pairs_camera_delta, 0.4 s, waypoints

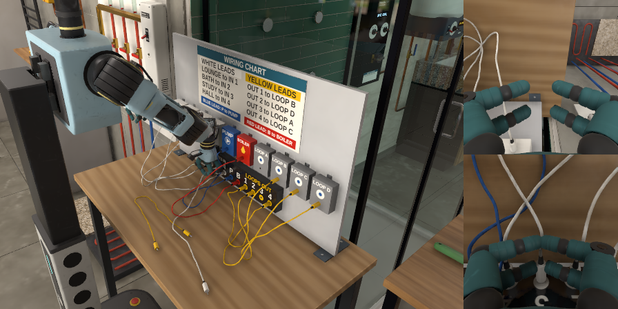R -94 85 1538, 0 87 49, -63 -38 68, 0, tips 19 -5 108, 19 6 108, -19 11 107, -19 -11 107. L -406 -142 1647, 3 86 51, -62 -38 68, 24, tips 19 20 109, 19 -20 109, -19 -20 109, -19 20 109. Base. Camera 884, 1 -87 -49

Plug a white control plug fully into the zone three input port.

R: position x=+10 y=-4 z=+6 rotation rx=+0.1 ry=+0.0 rz=+0.1 thumb thumb_x=+0 thumb_y=+12 thumb_z=-11 index index_x=+0 index_y=-18 index_z=-17 middle middle_x=+0 middle_y=-18 middle_z=-16 ring ring_x=+0 ring_y=+17 ring_z=-16 | L: position x=+1 y=+0 z=+0 rotation rx=+0.0 ry=+0.0 rz=+0.1 grip=+1 thumb thumb_x=+0 thumb_y=+0 thumb_z=+0 index index_x=+0 index_y=-1 index_z=+0 middle middle_x=+0 middle_y=+0 middle_z=+0 ring ring_x=+0 ring_y=+0 ring_z=+0 | base forward=+0 left=+0 turn_left=+0.0
